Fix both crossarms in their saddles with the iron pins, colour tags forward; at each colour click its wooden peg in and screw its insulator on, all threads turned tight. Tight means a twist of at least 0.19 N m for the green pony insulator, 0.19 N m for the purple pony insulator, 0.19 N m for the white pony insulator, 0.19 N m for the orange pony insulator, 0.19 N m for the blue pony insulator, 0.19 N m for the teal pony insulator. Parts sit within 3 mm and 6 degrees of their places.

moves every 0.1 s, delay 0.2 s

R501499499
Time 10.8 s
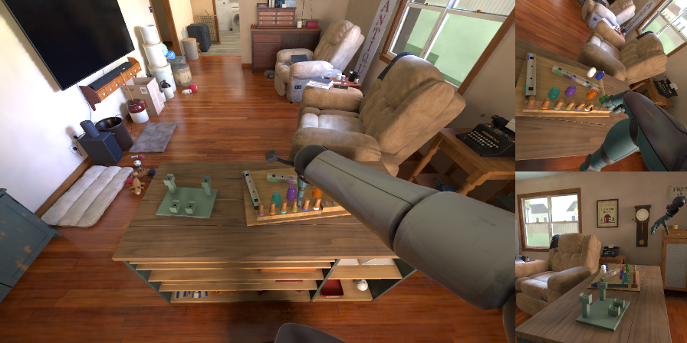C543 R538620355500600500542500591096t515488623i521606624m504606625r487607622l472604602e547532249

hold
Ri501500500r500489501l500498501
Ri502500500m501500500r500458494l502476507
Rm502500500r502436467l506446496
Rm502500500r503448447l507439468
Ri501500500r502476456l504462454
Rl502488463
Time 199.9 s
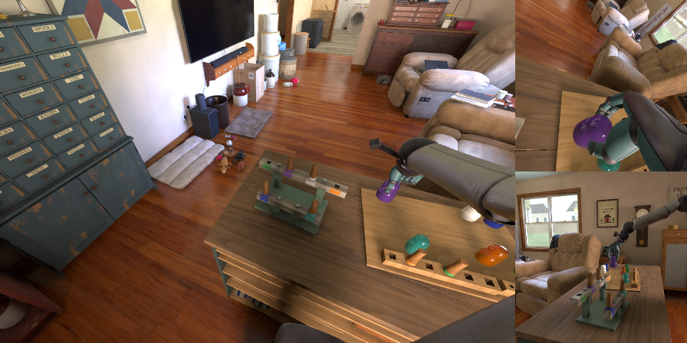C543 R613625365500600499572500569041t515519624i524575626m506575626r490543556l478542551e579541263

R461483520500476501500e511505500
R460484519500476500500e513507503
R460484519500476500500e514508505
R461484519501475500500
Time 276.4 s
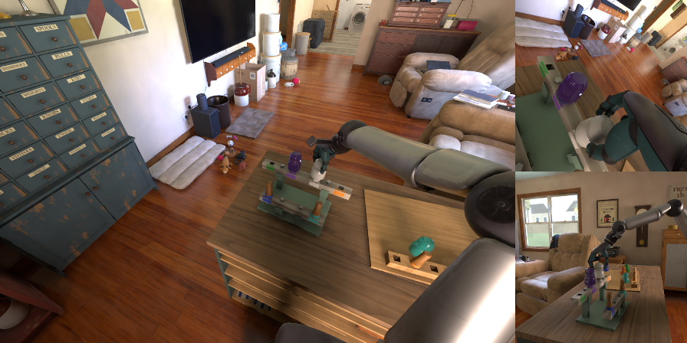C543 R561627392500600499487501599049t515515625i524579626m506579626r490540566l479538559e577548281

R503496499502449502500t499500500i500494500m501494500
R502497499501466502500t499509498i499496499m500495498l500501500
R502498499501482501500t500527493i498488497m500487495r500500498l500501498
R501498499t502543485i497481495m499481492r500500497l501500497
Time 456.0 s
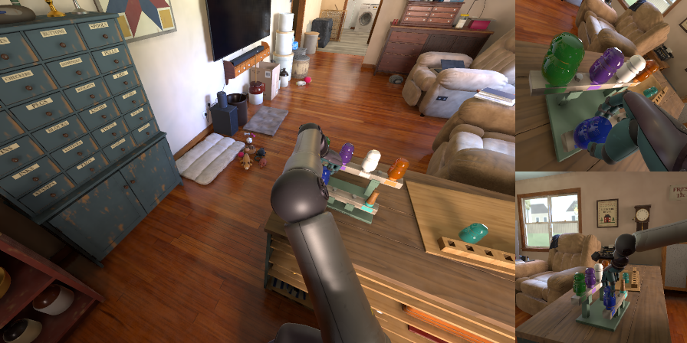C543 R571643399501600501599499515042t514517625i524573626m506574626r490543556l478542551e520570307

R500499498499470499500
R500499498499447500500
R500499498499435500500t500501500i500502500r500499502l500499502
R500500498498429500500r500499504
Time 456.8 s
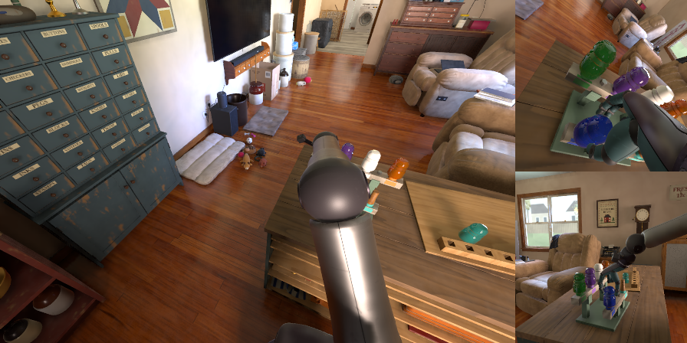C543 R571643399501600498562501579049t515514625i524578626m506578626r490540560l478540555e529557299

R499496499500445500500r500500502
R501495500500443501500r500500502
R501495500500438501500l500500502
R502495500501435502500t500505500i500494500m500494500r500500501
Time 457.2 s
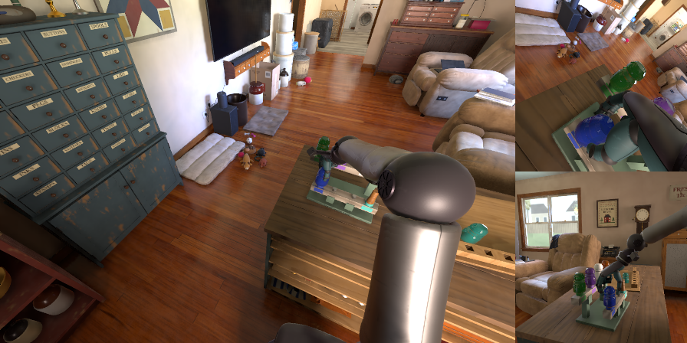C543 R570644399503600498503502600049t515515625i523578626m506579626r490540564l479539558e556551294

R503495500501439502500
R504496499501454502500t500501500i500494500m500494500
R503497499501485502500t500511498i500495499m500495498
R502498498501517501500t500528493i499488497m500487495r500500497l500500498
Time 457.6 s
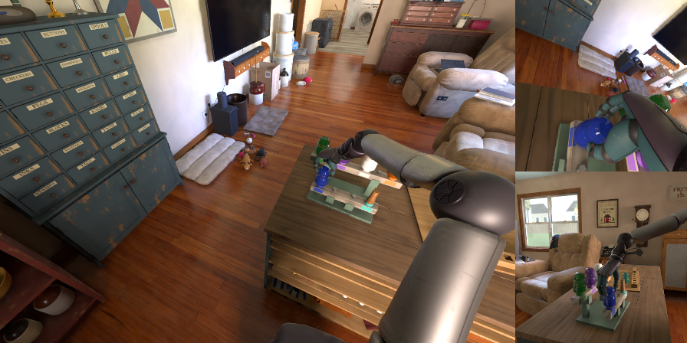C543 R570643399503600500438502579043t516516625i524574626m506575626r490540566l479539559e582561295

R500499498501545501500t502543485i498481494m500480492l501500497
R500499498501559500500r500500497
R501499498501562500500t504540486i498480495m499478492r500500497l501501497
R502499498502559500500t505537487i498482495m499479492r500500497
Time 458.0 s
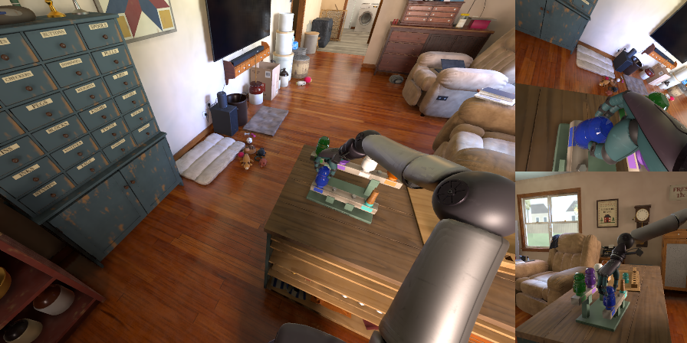C543 R570643399502600499454501589040t514519624i524572625m507575625r490540563l479539557e582561294

R502499498502557500500t504533490i498484496m499482494l500500498
R502499499502555499500t504528492i498486497m499484495r500500497l500500498
R502499499501556499500t503523494i498488497m499486496l500500498
R502499499501560499500t503521496i498489498m500487497r500501497l500501498
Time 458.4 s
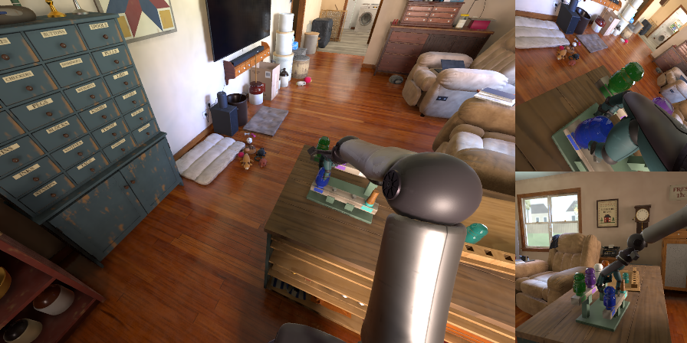C543 R570643399501600500519500598039t515519624i525572625m506575626r490540560l479540555e558551293

R501498499501566499500t502520496i498490498l500501498
R501498499501571498500
R500498499501572498500t501518496i498491498m499490497
R499498498501566498500t500508499i499497499m500496499
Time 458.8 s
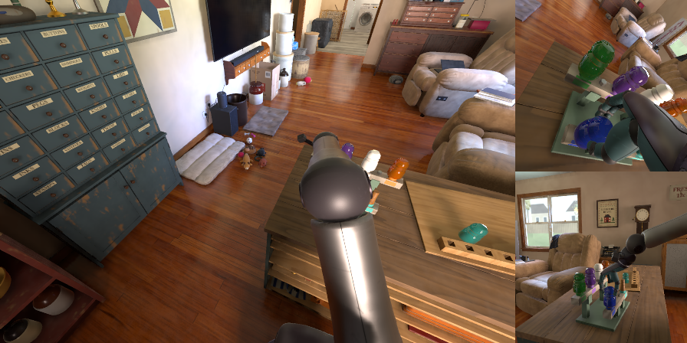C543 R571643399500600500577500564040t516518624i524572625m507574626r491541557l479541552e530557299

R499498498501555498500t500499500i500501500m500501500l500500501
R499499498500527499500t500497500i501503500m500503500
R499499498500495499500t501496500i501505500m500505500
R500499498499465500500t501496500i500504500
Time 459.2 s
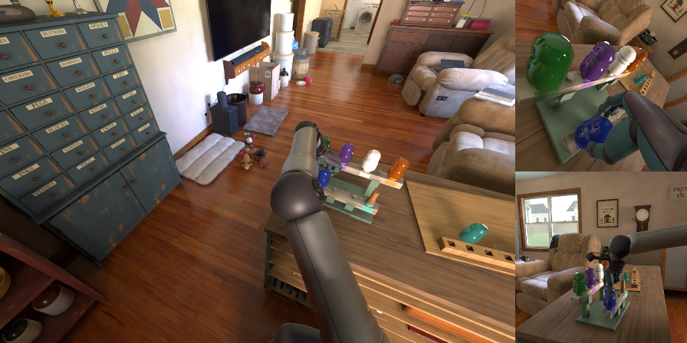C543 R571643399502600500600498498043t515516625i524574625m506576626r491541557l478541552e520575310

R500499498499444500500t500498500m500502500r500499502l500500501
R500499498499433500500t499500500m500500499r500499504l500500503
R500500498499428500500t499502500m500499499l500500503
R500500498499431500500r500500506l500500503
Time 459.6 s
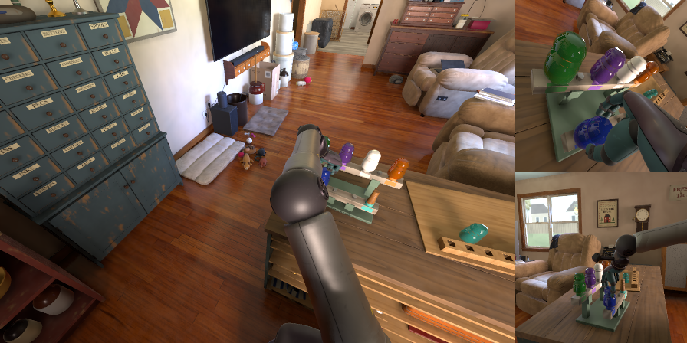C543 R571643399501600500594499534051t516513624i524578625m506580626r491541558l478541553e519570306

R499499498500436500500
R499497499501441500500r499501503l500500502
R499496499501444500500r499500502l501499503
R500495500501445500500
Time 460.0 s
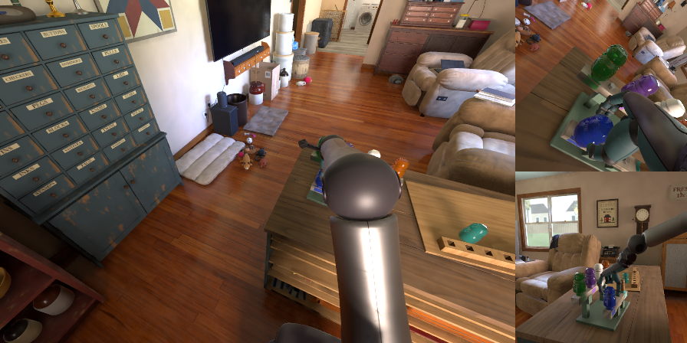C543 R571644399501600498544501590049t515515624i524578625m506579625r491540564l478541556e537554297

R500495500501443501500l501499502
R501494500500437501500
R502494500501435502500t500510500i499495500m500490500
R503494500501440502500
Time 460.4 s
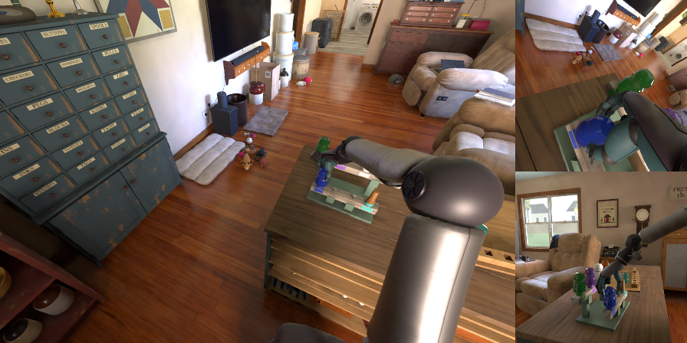C543 R570644399503600498483502598049t515515624i524578625m506579625r490540566l479540559e566552293

R504495500501454503500t499499500i500495500m500495500
R503497499501472502500i500495500m500501499
Rt498502499i500499500m500498499
Rt500520496i499494498m500491497r500500499l500500499
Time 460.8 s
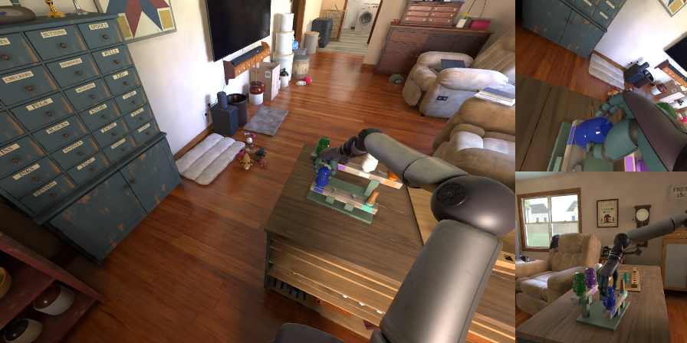C543 R570643399502600500428502569043t516516625i524573625m506575626r490540566l479539559e586565297

Rt503537490i498486496m499483495r500500497l500500497
Rt505547482i498477493m499476491
R500498499500501500500r500500497
R500498499500509500500r500500497l501501498
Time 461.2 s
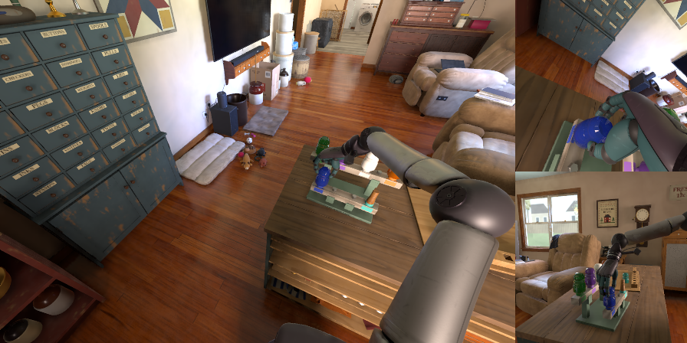C543 R571643399502600500423501564040t516519624i524573625m506574625r490540564l479540557e588569298

R500498499500518500500t504544483l501501498
R500498499500526500500t504541484i497479494m499478492r500500497l501501498
R500498499501529500500t504538487i497481495m499479493r500501497l500500498
R500498499501531500500t503535489i497483496m500481494l500500498
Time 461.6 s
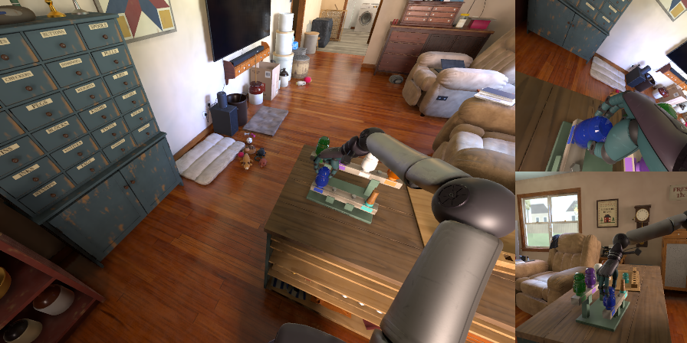C543 R570643399502600500431501573039t516519625i525573625m506574625r490540561l479540555e587567297

R500498499501531500500t503533490i497484496m500482494r500501497l500500498
R500498499501531500500t503531491m500483494l500501498
R500498499501530500500t503530491i498485496r500501498
R500498498501530500500t503529492r500501499
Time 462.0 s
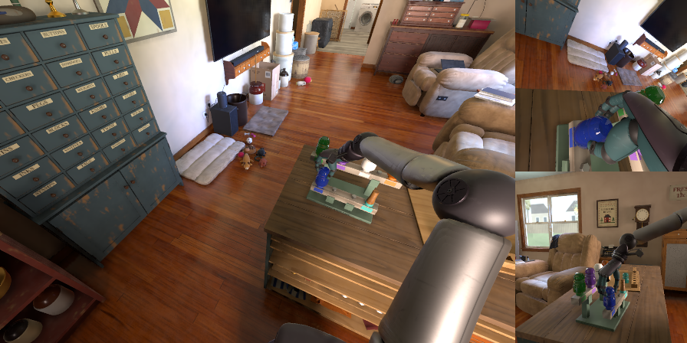C543 R570643399502600500460501592040t516519625i524573625m506574625r490541558l479541552e581559293

R500498498501530500500t503530491
R500498498501531500500t503532490i498484496m499482494r500502499
R500498499501531500500
R501498499501531499500t504534489i498483495m500481493
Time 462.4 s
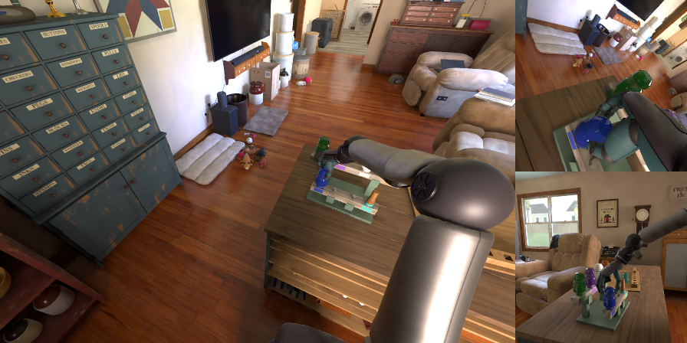C543 R570643399501600500493500600040t516519624i524573625m506574625r490542556l478542551e568552292

R501498499501531499500
R501498499500531499500
R501498498501530500500t506535489i497483496
R501497498501525500500t508535489m498480493
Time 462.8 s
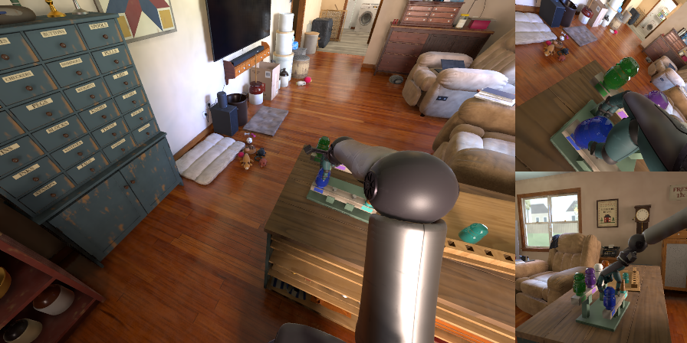C543 R571644399502600500528499596040t514519624i525572625m507575625r490543556l478542551e551550294

R501497498501520500500
R502498498500515500500
R501498499500512500500t510533490
R501498498500511500500
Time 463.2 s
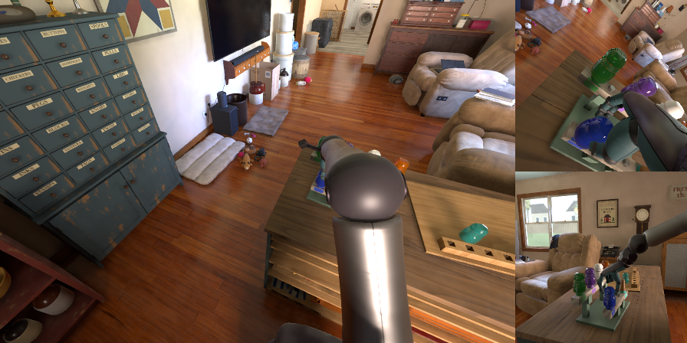C543 R571643399502600500552499585040t512519624i524572625m507575625r490543556l478542551e537553296

R501499498500498500500t512533490i497484496m499480493
hold
R501499498t514533490
hold
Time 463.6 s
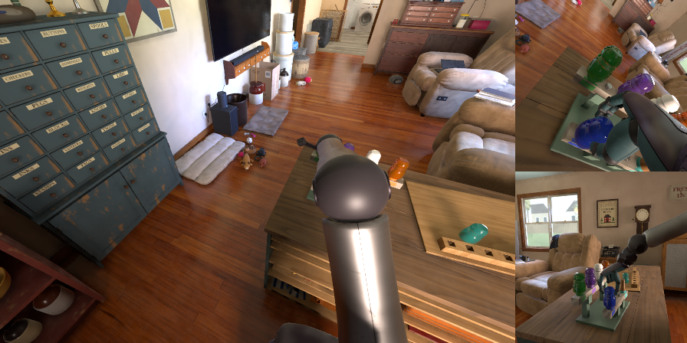C543 R571643399502600500556499583040t512519624i524572625m507575625r490543556l478542551e534554297

hold
Rt508523495i498489498m499487496
Rt502505499i499497499m500497499
Rt500498500i500501500m500501500
Rt500497500i500504500m500503500
Rt501493500i500506500m500506500r500499501l500500501
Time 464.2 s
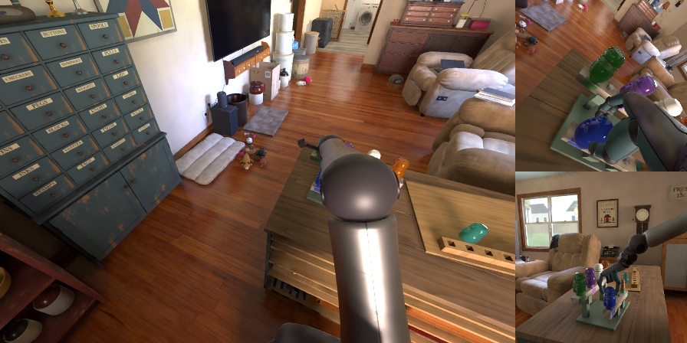C543 R570643399502600500554499584041t513518624i524573625m507575625r490543556l478542551e536553296

Rt502487500i499514500m499514500r500498504
Rt501490500i499513500m499512500r500499503l501498505
Rt501496500i499507500m499504500r500499507l500499503
Ri500500499r500499505l501497504
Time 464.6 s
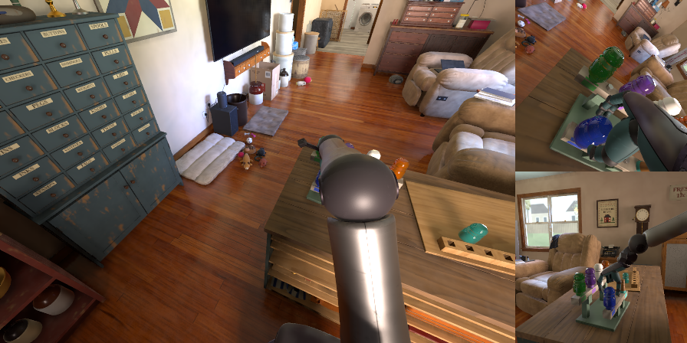C543 R571643399502600500554499584056t514511624i524580626m507583626r490542557l478542552e535553297

Ri500498500r500500504l501498503
Rr500500502
Rr500500502l500500502
R501494499
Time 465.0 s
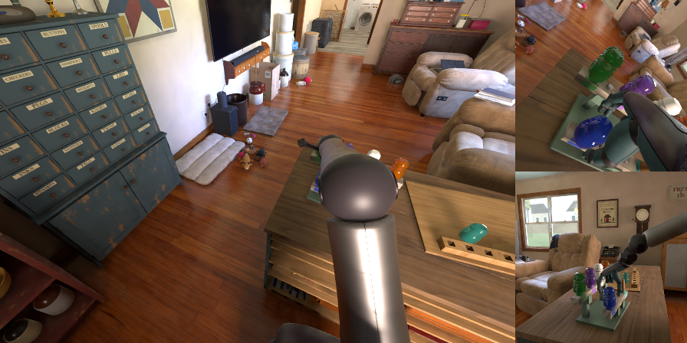C543 R570643399502600500555499584065t515507624i524587625m506587626r490541564l479538557e535554297

R501479499
R502461498l500501501
R507445496500501500500
R516438492500502500500
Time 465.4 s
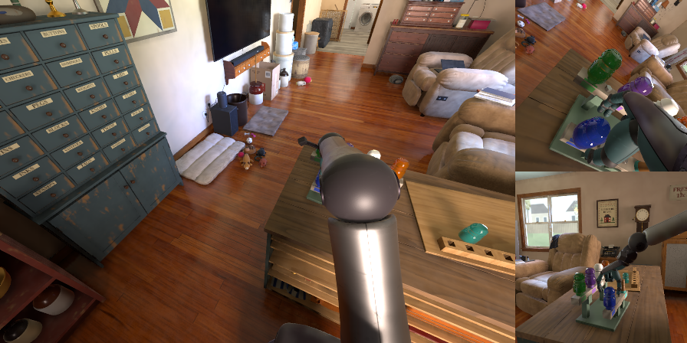C543 R571640399502600500555499584065t515507624i524586626m506587626r490541565l479538559e536553296

R532443486500505500500
R547454480500507500500
R559470476500508501500
R565484473500509501500
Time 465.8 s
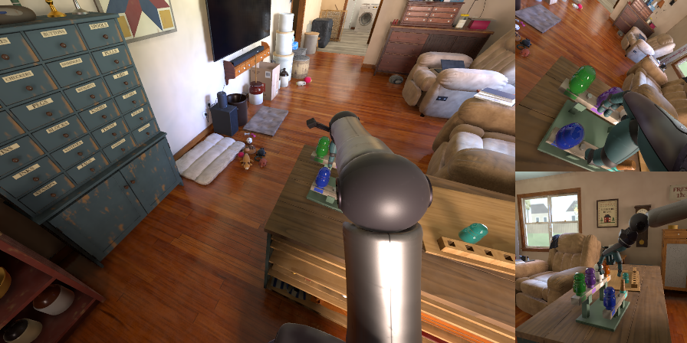C543 R577622397502600500557499582065t515507624i524586626m506587626r490541566l479539559e539548290

R567495472500509500500
R568502472500510500500
R568507472500510500500
R569510471500510500500
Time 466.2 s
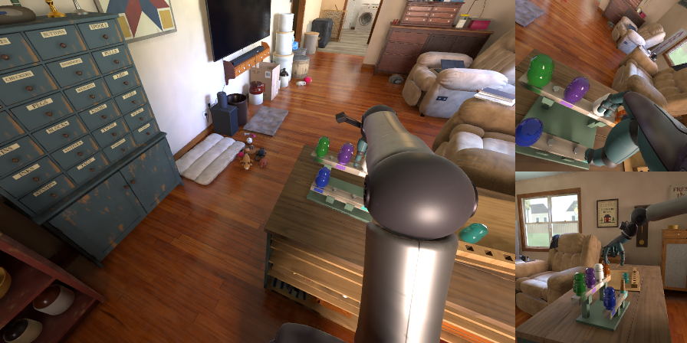C543 R597616388501600500565499576065t515507624i524586626m506587626r490541566l479539559e545545286

R568512471500509500500
R568512471501509500500
R568513472501509500500
R568513472500510500500
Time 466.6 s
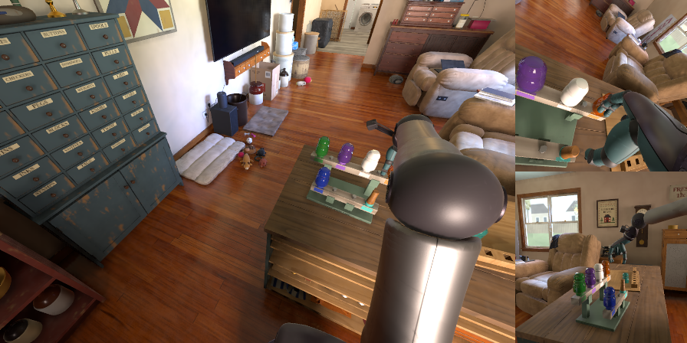C543 R620620379501600500573499568065t515507624i524586626m506587626r490541566l479539559e553545286

R568513472500510500500
R568512472500510500500
R568513471500509500500
R568512472500509500500
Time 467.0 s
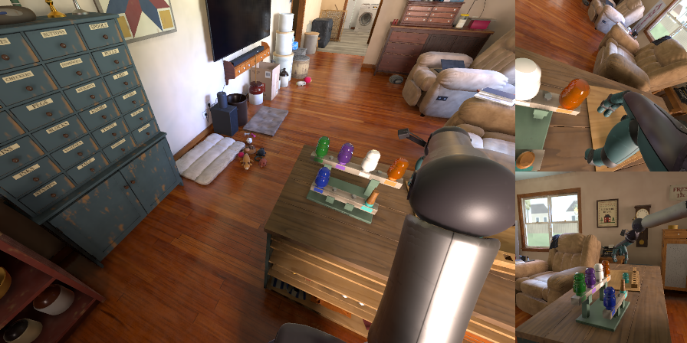C543 R642624370500600500580500560065t515507624i524586626m506587626r490541566l479539559e562547288

R567513472500509500500
R567514472500510500500
R567516472501510500500
R566518472501510500500
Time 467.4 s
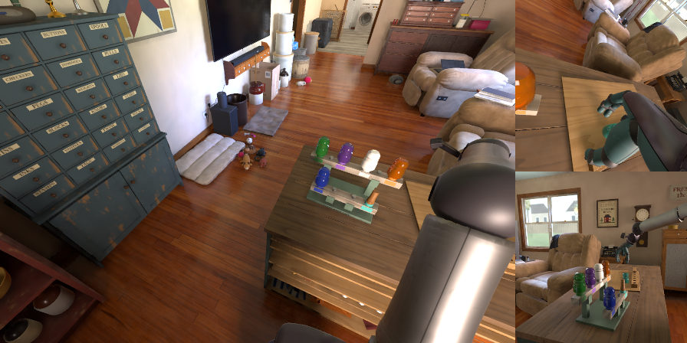C543 R664629361500600500586500551065t515507624i524586626m506587626r490541566l479539559e574552290

R565522473500509500500
R562527474500509500500
R558535476500508499500
R551541478500507499500
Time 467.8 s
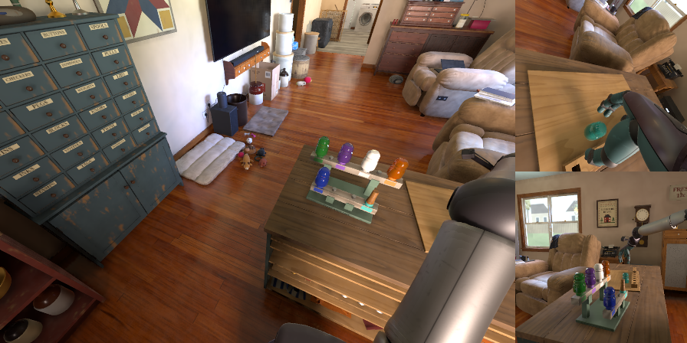C543 R686635352499600500591501541065t515507624i524586626m506587626r490541566l479539559e587561291

R537544484500505499500
R523540490501504500500
R510527495
hold
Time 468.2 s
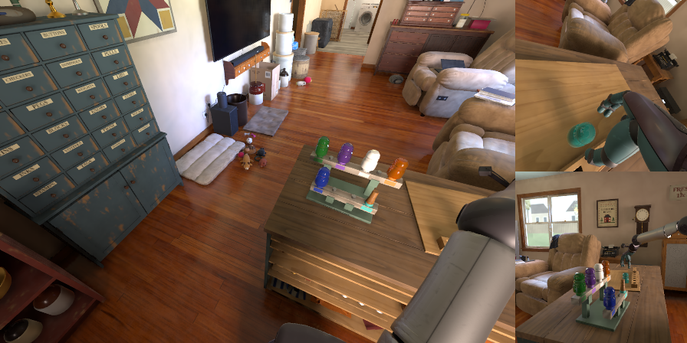C543 R701649345500600500594500534065t515507624i524586626m506587626r490541566l479539559e600574292

R500503498500500499500
R499500499
hold
hold
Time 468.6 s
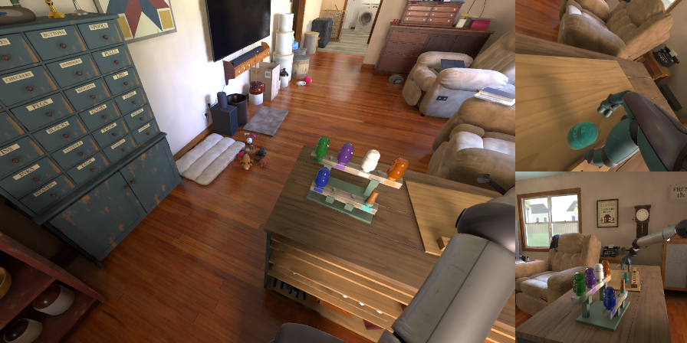C543 R703654344500600500594500533065t515507624i524586626m506587626r490541566l479539559e603577293

hold
hold
R498499500
hold
R498499500
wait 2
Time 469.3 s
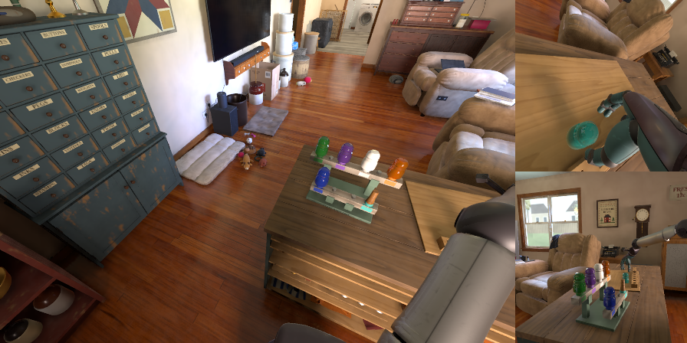C543 R703654345500600500594500533065t515507624i524586626m506587626r490541566l479539559e602577293

R499509499
R499518499
R499526499t501508500i500497500m500496499
R500527500t500503500m500497500
R500523499t501510500i500495500m500495499r500500499l500500499
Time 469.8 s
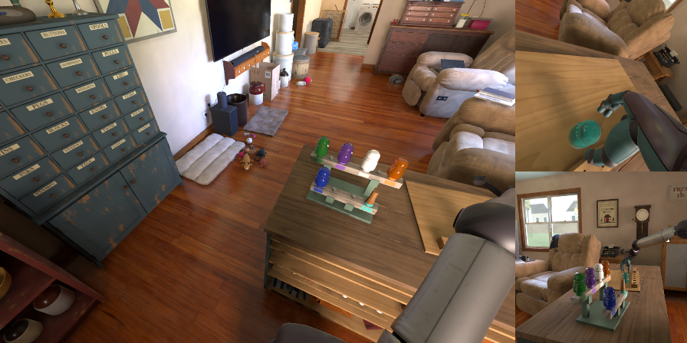C543 R703657345500600500594500533065t515507624i524586626m506587626r490541566l479539559e603578293

R500518499t500499500i500499500m500499500r500500501l501500500
R499511499i500501500m500501500
Rl500500501
Ri500501500m500501500
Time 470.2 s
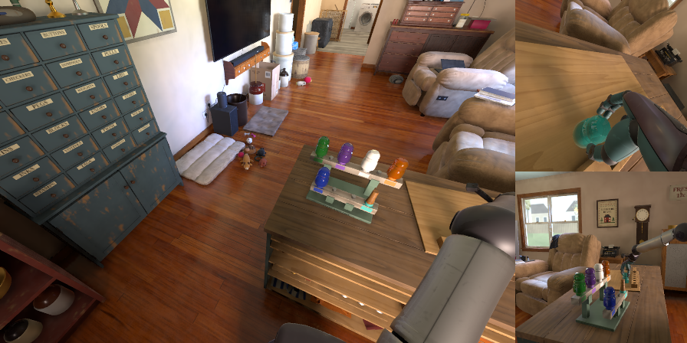C543 R703665344500600500594500533054t516513624i524582626m506583625r490541566l479539559e604582294

Rt500506500i500494500m500494500
Rt500512500i500488500m500488500
Rt500512500i500488500m500488500
Rt500504500i500498500m500498500r500500499
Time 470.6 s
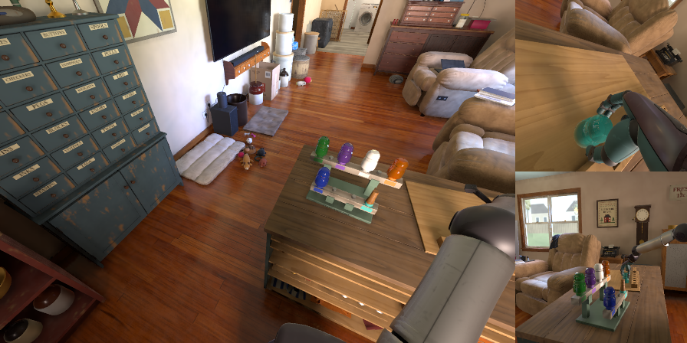C543 R703666345500600500594500533053t515513625i524581626m506581625r490541566l479539560e604582295

Rt501517496i499494498m500494497r500500498l500500498
Rt503534490i498487497m500487495r500500497l501500497
Rt504542484i498480495m499481493r500500497
Rm499480493r499500497l501501497
